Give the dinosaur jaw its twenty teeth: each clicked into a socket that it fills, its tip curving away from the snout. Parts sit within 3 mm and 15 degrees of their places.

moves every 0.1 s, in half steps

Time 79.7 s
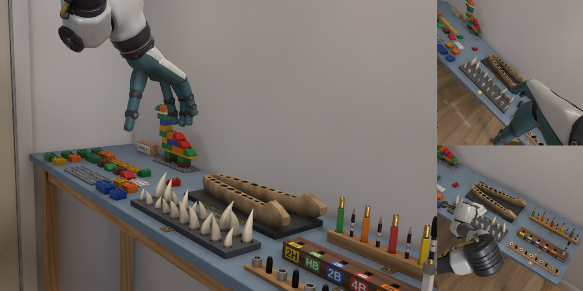C511 R471534466500600500564500577096t515488623i521606624m504606625r487607622l472604602e456448374

R497498501
Rm500498500
Ri498500500m500481499r500489501l500498501
Ri496500500m500456485r500458494l502476507
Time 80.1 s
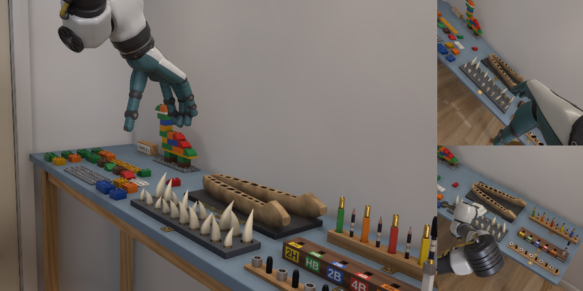C511 R471534466500600500564500577096t515488623i520606624m504593625r487599622l472602603e456448374

Ri495500500m502445462r502437467l506446496
Rm502460457r503450448l507439468
Ri498500500m502483469l505462455
Rl501489465
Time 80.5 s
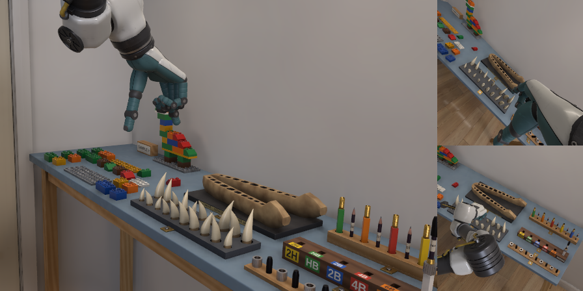C511 R471534466500600500564500577072t515488623i516605624m506544580r490540572l479537570e456448374

Rm500499494l500500486
Rm500500496r500501495l501500495
R498492503l501501497
R496478502r500500498l501500498e499484497
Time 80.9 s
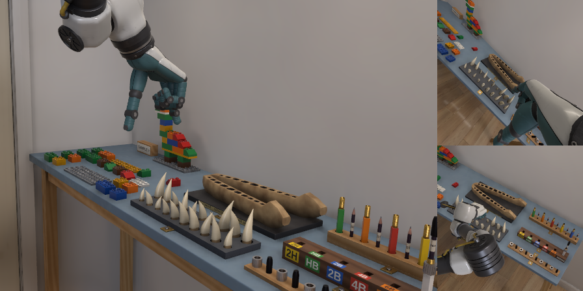C511 R472534466500600500564500577072t515488623i515605624m506544575r490540567l479538561e456448374

R497460501r500500499l500501499e498466496
R497444501e496452495
R497442501e495448497
R496446502e497450498
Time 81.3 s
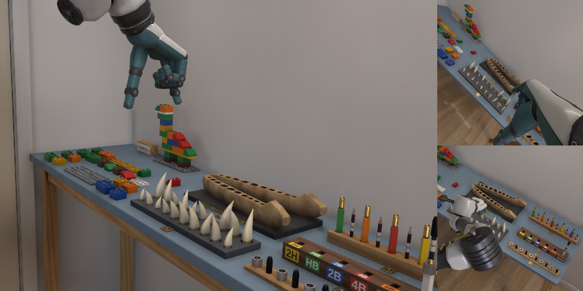C511 R471523466500600500564500577072t515488623i515605624m506544575r490540566l479539560e454438374

R498452503e501456498
R499458502e501460498
R499460502e503462499
R498456503e501460498
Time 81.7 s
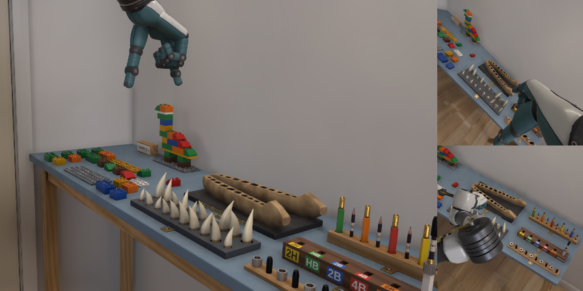C511 R472515466500600500564500577072t515488623i515606624m506544575r490540566l479539560e454428375

R498458503e504462498
R496466502e508468498
R497480501e509482497
hold
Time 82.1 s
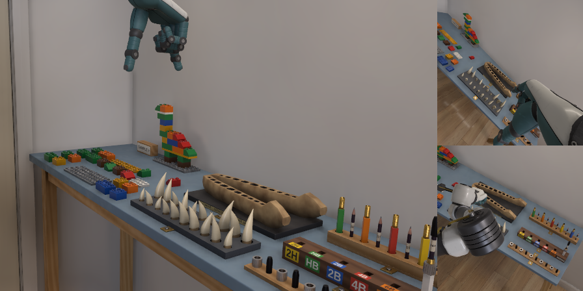C511 R471509466500600500564500577072t515488623i515606624m506544575r490540566l479539560e454420376

hold
hold
hold
hold
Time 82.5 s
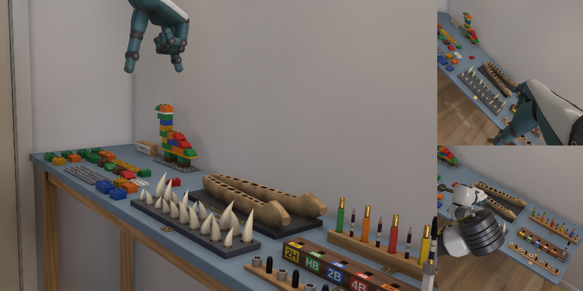C511 R472510466500600500564500577072t515488623i515606624m506544575r490540566l479539560e455420376

hold
R499496502
R503496502501500498500
R512494501504502498500
R517494500504502498500
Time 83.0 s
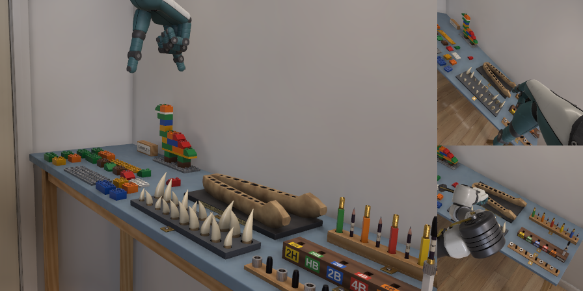C511 R473509466501600502564498577072t515488623i515606624m506544575r490540566l479539560e455421375

R523492498504502498500
R528492497507504497500
R535492495508504496500
R539492493508506496500
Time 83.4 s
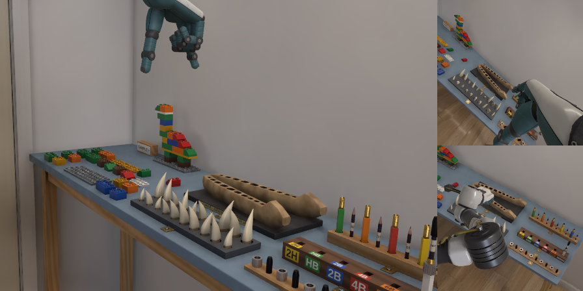C511 R480508465503600506566494575072t515488623i515606624m506544575r490540566l479539560e456427370

R544494489508506496500
R546496485508506496500
R551502482509508497500
R553506478509510497500
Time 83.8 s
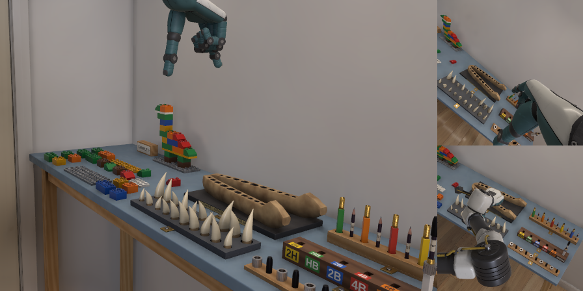C511 R490509461505599512569488571072t515488623i515606624m506544575r490540566l479539560e458438362

R556510475508510496500
R555516469508510496500
R554526467507512497500
R554534464507512500500
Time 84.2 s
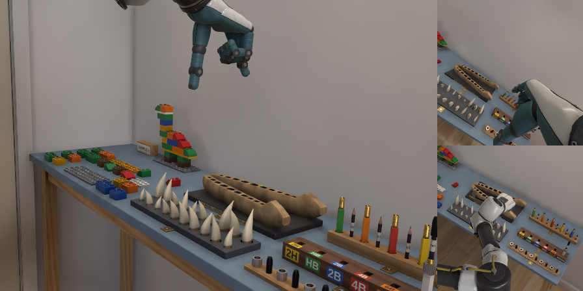C511 R502513455508598516574483565072t515488623i515606624m506544575r490540566l479539560e457455354

R549542463504512501500
R543552461503512502500
R537560463502514504500e477608484
R531568465503512507500e474608492
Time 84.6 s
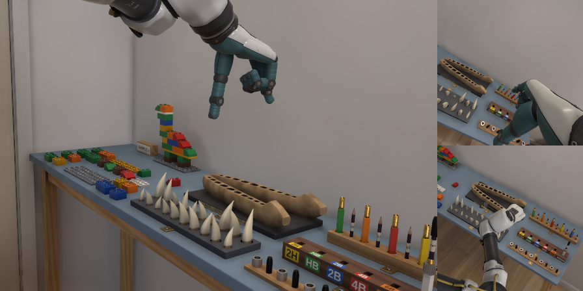C511 R511524447507598519580483558072t515488623i515606624m506544575r490540566l479539560e454476350

R521574469501512506500
R512570475499510504500
R505556486496510502500
R498534499492510497500
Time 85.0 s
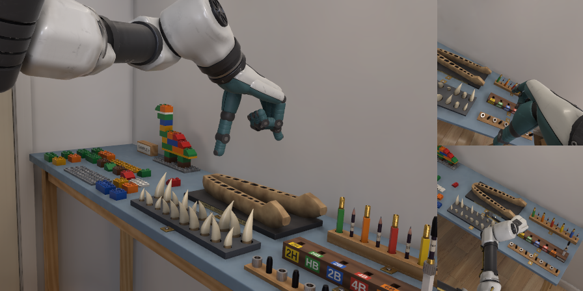C511 R513538442505598517584486552072t515488623i515606624m506544575r490540566l479539560e448496351

R494518508491510496500
R490508515491508496500
R487506520489508498500
R482506524491508499500
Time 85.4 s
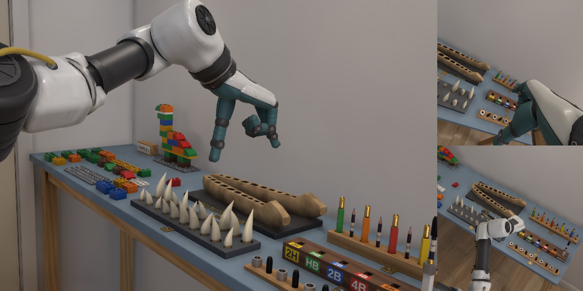C511 R511540444508599510587488548072t515488623i515606624m506544575r490540566l479539560e442514362

R478504526492506502500
R475502526492506502500
R474500528493506503500
R473498530494504506500
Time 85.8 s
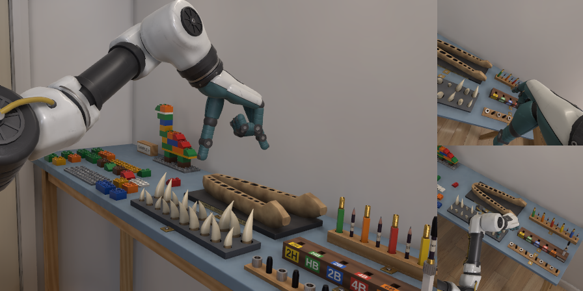C511 R507541449507600505589492544072t515488623i515606624m506544575r490540566l479539560e437527376

R474494528494502506500
R473494525494502506500
R473494525495502504500
R474492524497502505500
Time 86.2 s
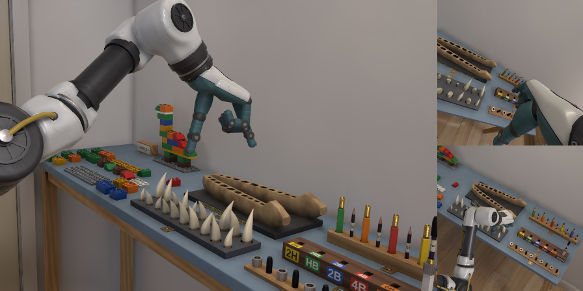C511 R501541454503600502590496544072t515488623i515606624m506544575r490540566l479539560e433532388

R477492520497500505500
R482492517498500503500
R484494513498500503500
R489494509
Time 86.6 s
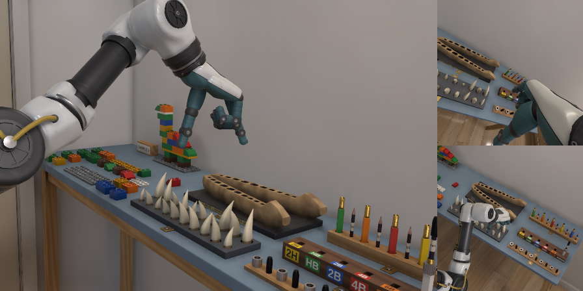C511 R498540457500600500590500543072t515488623i515606624m506544575r490540566l479539560e431535396

hold
R496496502
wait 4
R497496501
R494494501
hold
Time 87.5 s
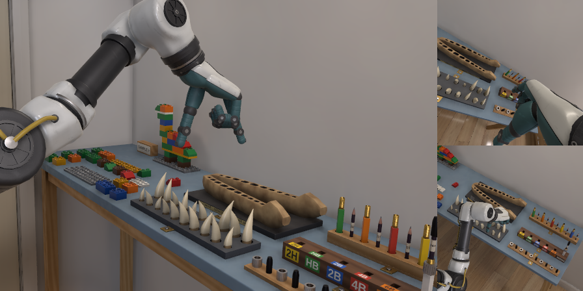C511 R498540458500600500590500543072t515488623i515606624m506544575r490540566l479539560e430535397

hold
hold
B501500501
B506501505
B515504512
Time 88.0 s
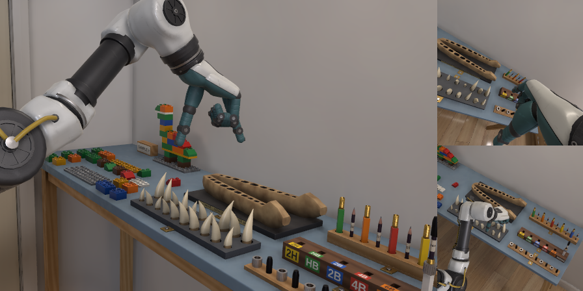C511 R497539459500600500590500544072t515488623i515606624m506544575r490540566l479539560e431535399

B524507520
B532509526
B538510531
B542511534
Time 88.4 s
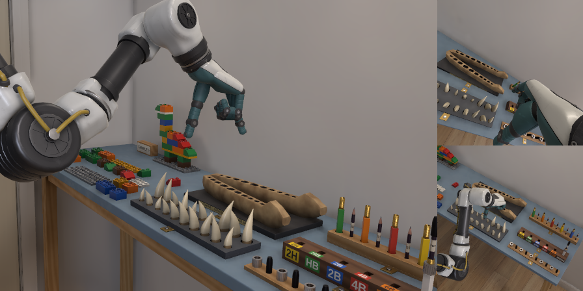C511 R500539483500600500586500550072t515488623i515606624m506544575r490540566l479539560e438535418

B543512536
B540512534
B536510530
B531508525
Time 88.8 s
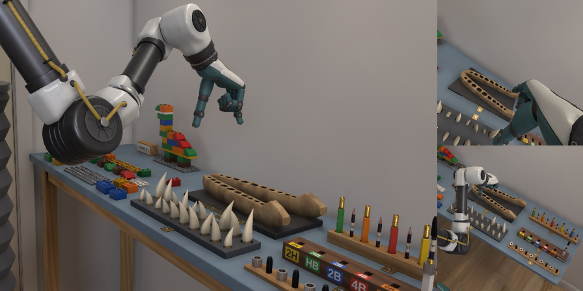C511 R501540515500600500581500559072t515488623i515606624m506544575r490540566l479539560e446535443

B522506519
B513504511
hold
hold
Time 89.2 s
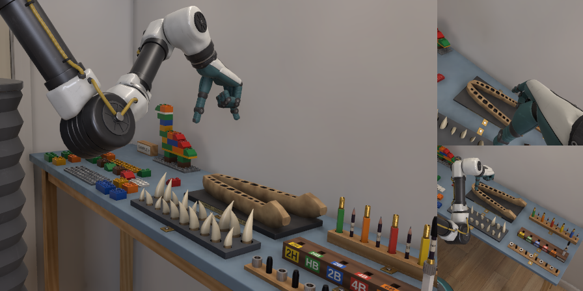C511 R500540527500600500578500562072t515488623i515606624m506544575r490540566l479539560e448535452

hold
hold
hold
hold
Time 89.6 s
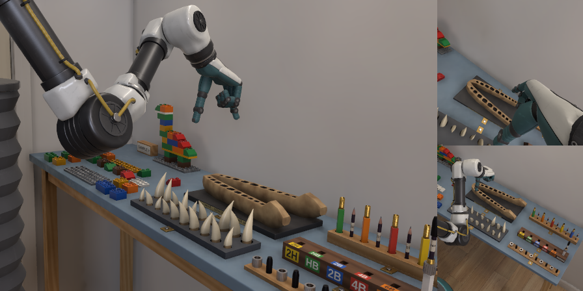C511 R500539526500600500578500562072t515488623i515606624m506544575r490540566l479539560e448535453

hold
hold
hold
R491496499t500503501i500497501
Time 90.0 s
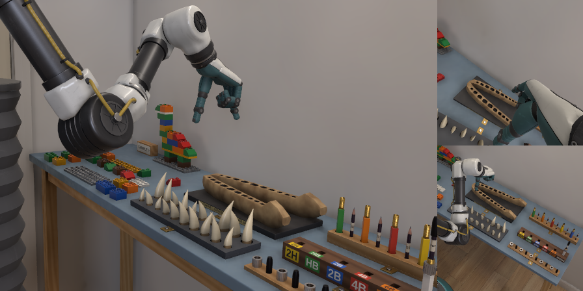C511 R500539526500600500579500562072t515488623i515606624m506544575r490540566l479539560e448535453

R484498502500496500500t500512501i500489501
R479504505498492499500i500489501
R476508508498486499500t500512500i500487500
R471516511499476497500t500511500i500487500
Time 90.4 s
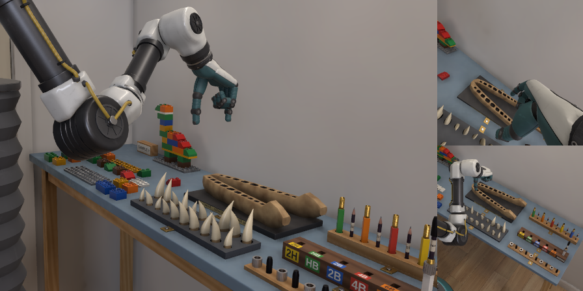C511 R497541527501600499575500566053t515500624i515592625m506544575r490540566l479539560e445536453

R469522513499468497500t500513500i500487500
R471526514498460496500t500513500i500487500
R471526514498454496500t500511500i500488500
R474524514499452494500t500510500i500488500
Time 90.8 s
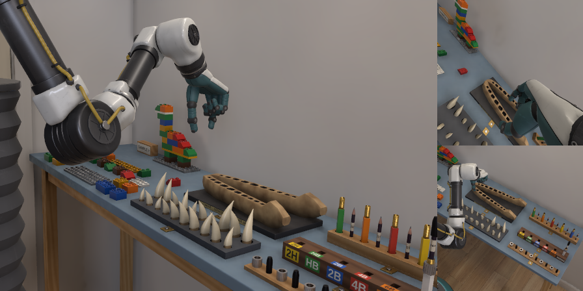C511 R491546530503600498556499583029t515516624i515575625m506544575r490540566l479539560e443538450

R475522512499450494500t500509500i500489500
R478522511499450494500t500509500i500496500
R479520510501450496500t500502500
R479520510501450496500t500503499i500494499m500500499r500500499l500500499
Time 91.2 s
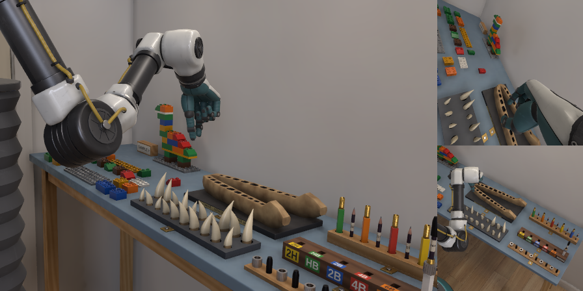C511 R487551532507600500524499597015t515525625i516567625m506544575r490540566l479539560e445537446

R480518508502450494500t500504500i500497500m500500499
R480518508503452495500t500504499i500497499
R480518508503452495500t500502500i500501500m500500501
R482518509503452495500t500503499i500496499m500500501
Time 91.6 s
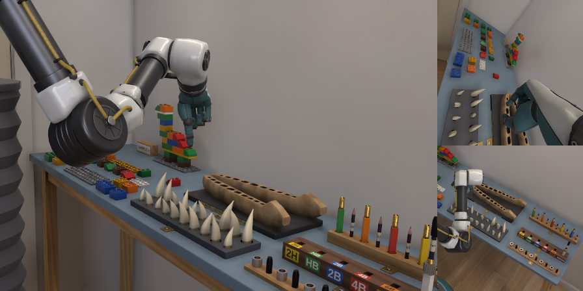C511 R484555533511599504490497599010t515529624i516564625m506544574r490540566l479539559e447536443

R482518509502452497500t499498501i499503501r500500501
R483518508502452497500t500504499i500497499m500500499r500500499
R481518507503452495500t500499501i500502501m500500499r500500501
R481520507503454495500m500500501l500500501
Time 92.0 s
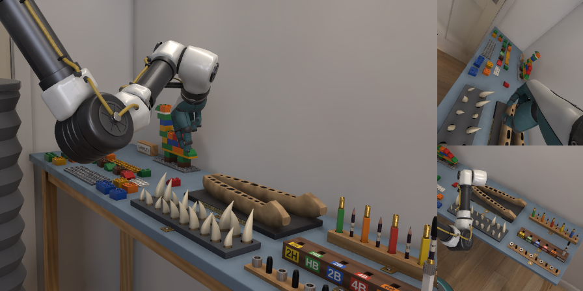C511 R481559535512599509458496591008t515530624i516562625m506544574r490540565l479539559e449534445

R481520507502454497500i499502501m500500501r500500501
R479522505504454498500
R479524505505454496500
R478526507505456496500
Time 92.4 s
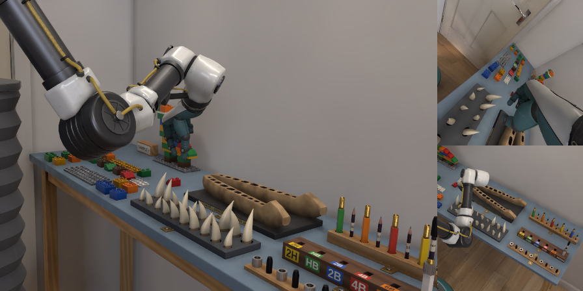C511 R477564537510598515432496573011t515528625i515565626m506543575r490540566l479539560e449534449

R478528507504460498500
R478530507503466499500
R479532505503470499500
R483526503501478498500
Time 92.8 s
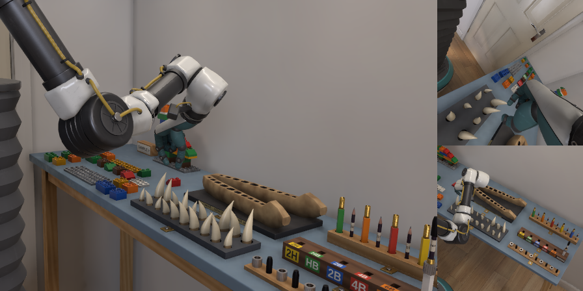C511 R473571538506598520416495553011t515528625i515565626m506543575r490540566l479539560e447535455

R486522503501486498500
R492516502
R496512499500498500500
hold
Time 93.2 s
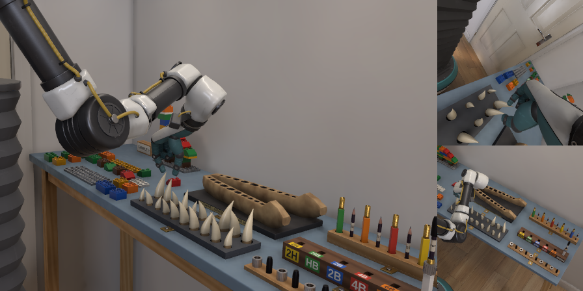C511 R472575539506598521412495548011t515528625i515565626m506543575r490540566l479539560e445536457

hold
hold
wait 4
R497504501
R497514498
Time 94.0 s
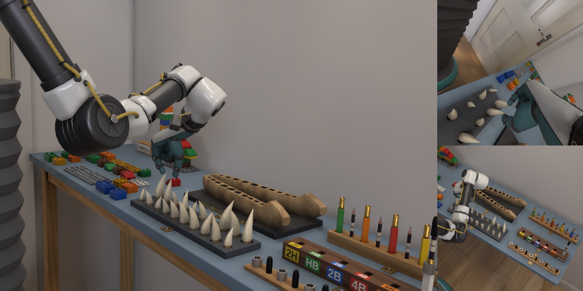C511 R472576539506598521412495548011t515528625i515565626m506543575r490540566l479539560e445536457

R497526498
R497534498500502500500
R497540501
R497540501
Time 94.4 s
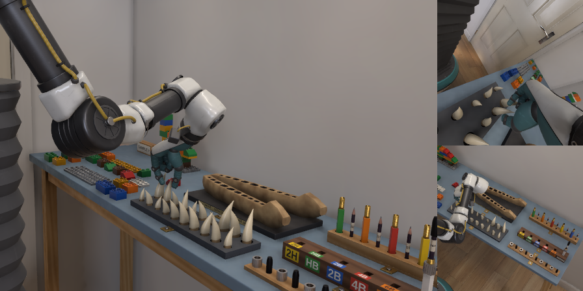C511 R472584538505598520413495548011t515528625i515565626m506543575r490540566l479539560e444537457

R497528501
R498516499t500507500i501494500
R498506499
R498504499t500506500i501494500
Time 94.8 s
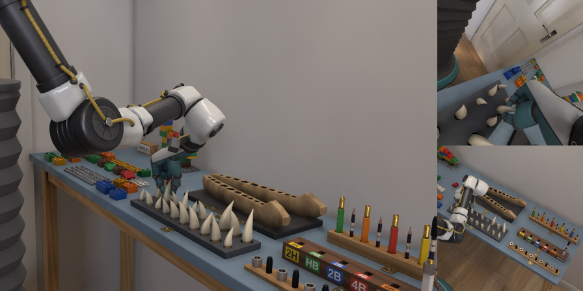C511 R472588538505598521413495548003t515534625i516560626m506543575r490540566l479539560e443537458

Rt500506500i501494500
Rt500504499i500496499m500500499r500500499l500500499
Rt501508497i501492497m500500498r500500498l500500498
Rt502512495i502488495m500500497r500500497l501500497
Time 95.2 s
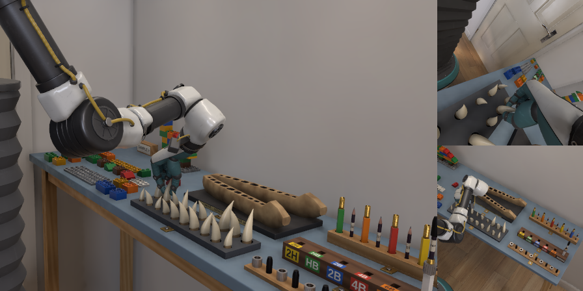C511 R472588538506598521413495548002t515535625i516558626m506544573r490540565l478539559e443537458

Rm500500497r500500497
R497486501t501512496m500500497r500500497l501501497
R497468501m500500497r500500497
R507446500500506500500m500500497r500500497l501500498
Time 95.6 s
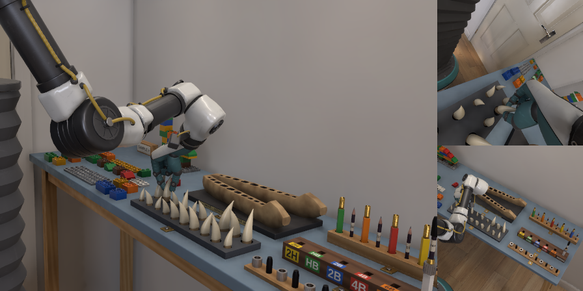C511 R472584539506598521413495549001t515535624i516558625m506544570r490540561l479540555e443537458

R522432500500516500500m500500497r500500497l500500498
R545430501500534500500
R565440503500560500500m500500497r500501497l500500498
R576456506500576500500
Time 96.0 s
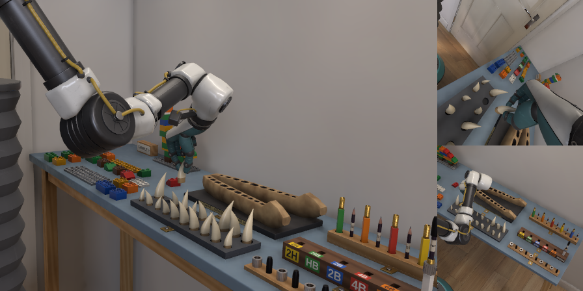C511 R482572539511598518431495572001t515535624i516558625m506544566r491540558l479540553e449534453

R573470506501582498500m500500497l500501498
R568482507501584498500m500500497r499501499
R563490507501584498500
R560494507501582498500
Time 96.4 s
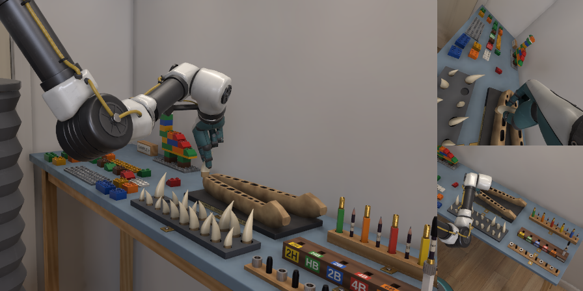C511 R497569540519598509481495598001t515535624i516558625m506544563r490541557l478541551e448535449

R562498508501582498500t502512496m500501499r500501499l500501499
R562502508501582498500
R562504508498580499500
R568504507498580499500
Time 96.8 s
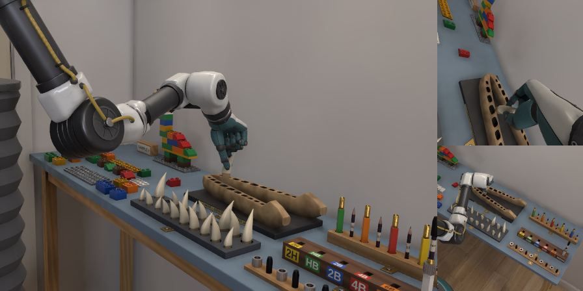C511 R510570541520598498536495593002t515535624i516558625m507545562r490542556l478542551e443537457

R572504508499578497500
R578506507499570497500
R582508507499558497500
R573508506498542499500
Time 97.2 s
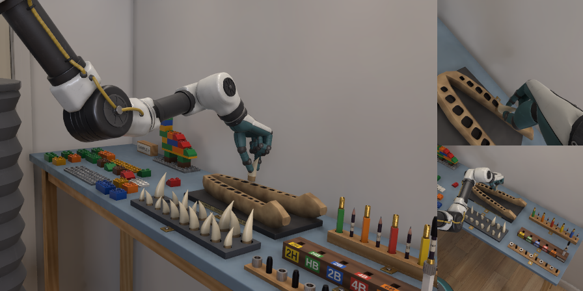C511 R526572542518598489573494568002t515535624i516558625m507545562r490542556l478542551e445532470

R551506503498524499500
R526504501
R510504500
R501504498
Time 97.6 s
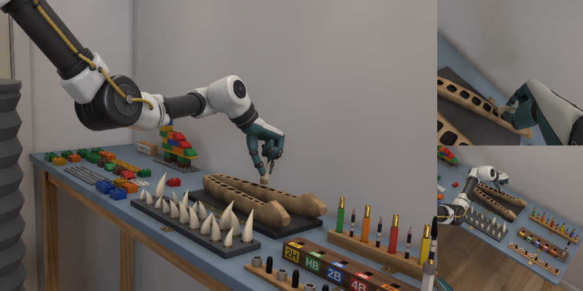C511 R532573542517598488577495563002t515535624i516558625m507545562r490542556l478542551e448528476

hold
R496498499
hold
hold
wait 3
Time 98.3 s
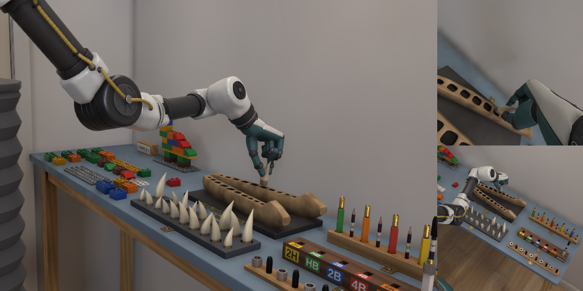C511 R532574542517598487577495563002t515535624i516558625m507545562r490542556l478542551e448528476

R496496495504504498500
R494498491505508496500
R496502492
R497504498
